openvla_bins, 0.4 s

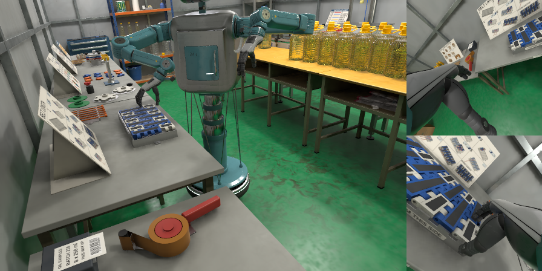R -285 -167 1442, -6 92 40, -91 11 -40, 74, tips 15 3 125, 21 92 125, 4 92 125. L 184 -269 1138, 8 90 43, 51 -41 76, 96, tips 15 26 116, 21 -120 116, 4 -119 117. Base. Camera 1365, -8 -90 -43

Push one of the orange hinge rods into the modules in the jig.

126 115 122 128 128 128 191 128 128 128 128 123 129 128 127 128 128 128 128 128 128 128 255 128 128 128 128 128 128 128 128 128 128 128 128
